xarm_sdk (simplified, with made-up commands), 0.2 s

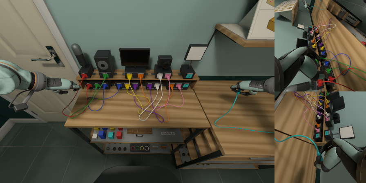R 469 -494 986, 33 -29 -90, 65 76 -1, 2, tips 15 28 90, 15 48 92, 6 37 53. L 440 292 1027, 40 17 -90, -37 93 1, 10, tips 14 -23 90, 15 -56 91, 6 -37 62. Base. Head 0 41. Camera 142 -1 1365, 66 0 -75, 0 -100 0
right.set_servo_cartesian([469.2, -494.4, 985.9, -179.4, 26.0, 139.8])
right.set_gripper_position(18)
right.move_thumb(14.5, 28.3, 90.4)
right.move_index(15.3, 48.0, 91.8)
right.move_middle(5.7, 37.3, 53.3)
left.set_servo_cartesian([440.3, 292.0, 1026.8, 179.4, 25.9, -158.5])
left.set_gripper_position(110)
left.move_thumb(14.4, -23.4, 90.2)
left.move_index(14.7, -56.2, 91.3)
left.move_middle(5.7, -36.7, 62.3)
base.move(0.0, 0.0, 0.0)
head.move(0.0, 41.3)

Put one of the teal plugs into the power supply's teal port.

right.set_servo_cartesian([499.1, -443.4, 975.4, -179.9, 25.6, 151.1])
right.set_gripper_position(6)
right.move_thumb(15.0, 34.5, 87.9)
right.move_index(16.3, 41.1, 87.9)
right.move_middle(5.7, 37.3, 53.2)
left.set_servo_cartesian([440.1, 292.0, 1026.7, 179.4, 25.9, -158.5])
left.set_gripper_position(113)
left.move_thumb(14.4, -23.3, 90.2)
left.move_index(14.6, -55.8, 91.3)
left.move_middle(5.7, -36.7, 62.4)
base.move(0.0, -0.1, 0.0)
